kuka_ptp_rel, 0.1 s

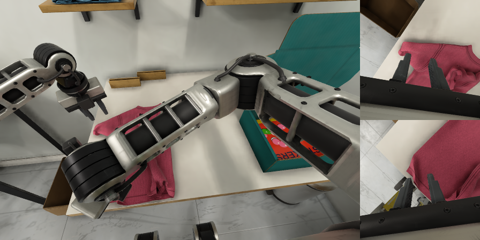R joints 78 -6 -99 113 -121 81 64, 252 137 855, 21 24 -95, 84 -54 4, 29. L joints 62 42 -62 93 -114 93 68, 505 217 861, 12 -3 -99, 41 -91 8, 36. Torso joints 380. Base. Head -8 50. Camera 116 -11 1249, 64 -9 -77, -14 -99 0

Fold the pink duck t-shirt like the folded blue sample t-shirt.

R: PTP_REL {A1 -0.86, A2 -0.48, A3 -0.47, A4 -0.27, A5 -1.97, A6 0.25, A7 3.16}
L: PTP_REL {A1 -0.36, A2 0.50, A3 -0.19, A4 0.52, A5 -0.56, A6 -0.32, A7 0.07}
